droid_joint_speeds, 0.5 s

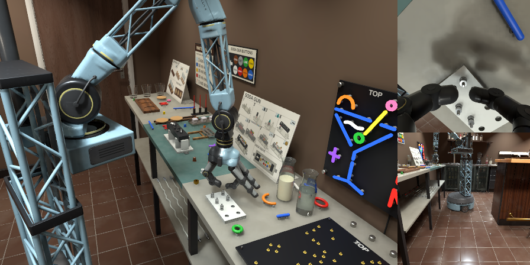R joints 26 40 -7 131 30 10 1, 460 -245 950, 1 0 -100, 47 -88 0, 14, tips 0 -20 158, 30 122 160, 0 18 161, -30 125 157. Torso joints 682. Base. Camera -241 -886 1554, 62 69 -37, 74 -67 0

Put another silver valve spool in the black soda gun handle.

[0.05, 0.09, 0.06, -0.02, 0.01, -0.07, -0.02, 0.91, 0.000, 0.000, 0.000, 0.000, 0.000, 0.000, 0.000, 0.000, 0.000, 0.000, 0.000, 0.000, 0.000, 0.000, 0.000, 0.000]
